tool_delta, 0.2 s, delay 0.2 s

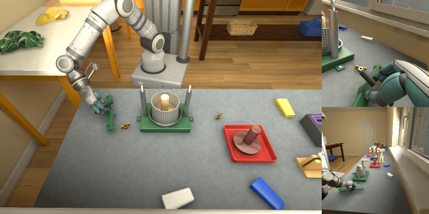R -226 521 462, 49 87 9, 23 -3 -97, 14, tips 12 25 104, 18 50 105, 3 52 106. Base. Camera 576, 0 74 67, 100 0 0

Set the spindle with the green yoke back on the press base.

R519501502502462499486t502516495i499492497m501493497 B500500500
